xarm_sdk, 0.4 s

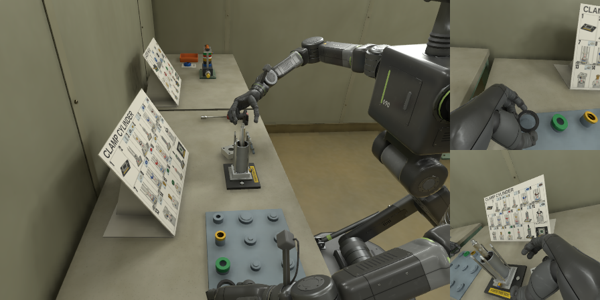R 510 -180 144, 0 85 -53, 100 0 0, 60, tips 15 9 125, 23 84 126, 6 84 125, -10 40 66, -21 39 59. L 634 420 47, 10 -66 -74, -99 -16 1, 26, tips 15 -17 124, 15 -73 126, 7 -43 73, -10 -41 64, -21 -39 58. Base. Camera 682 778 614, -9 -85 -53, -100 9 2
right.set_servo_cartesian([510.5, -180.4, 143.8, -179.8, -58.2, 89.5])
right.set_gripper_position(531)
right.move_thumb(15.2, 9.2, 124.5)
right.move_index(23.2, 84.2, 125.6)
right.move_middle(6.2, 84.2, 125.4)
right.move_ring(-10.3, 40.3, 65.6)
right.move_little(-21.3, 39.3, 59.2)
left.set_servo_cartesian([634.0, 419.8, 47.4, 179.5, -42.0, -80.3])
left.set_gripper_position(229)
left.move_thumb(15.0, -17.4, 124.4)
left.move_index(14.9, -73.3, 125.5)
left.move_middle(6.6, -43.1, 72.8)
left.move_ring(-10.1, -40.7, 64.2)
left.move_little(-21.1, -39.2, 58.4)
base.move(0.0, 0.0, 0.0)

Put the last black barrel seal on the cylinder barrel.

right.set_servo_cartesian([510.5, -180.4, 143.9, -179.8, -58.2, 89.6])
right.set_gripper_position(532)
right.move_thumb(15.4, 8.8, 124.5)
right.move_index(23.2, 84.0, 125.6)
right.move_middle(7.0, 84.1, 125.1)
right.move_ring(-10.4, 40.3, 65.6)
right.move_little(-21.0, 39.4, 59.3)
left.set_servo_cartesian([621.3, 358.9, 76.1, 179.5, -42.0, -80.3])
left.set_gripper_position(219)
left.move_thumb(14.9, -18.2, 124.4)
left.move_index(14.9, -72.5, 125.5)
left.move_middle(6.6, -43.2, 72.8)
left.move_ring(-10.3, -40.0, 64.9)
left.move_little(-20.7, -39.2, 58.3)
base.move(0.2, -0.1, 0.0)
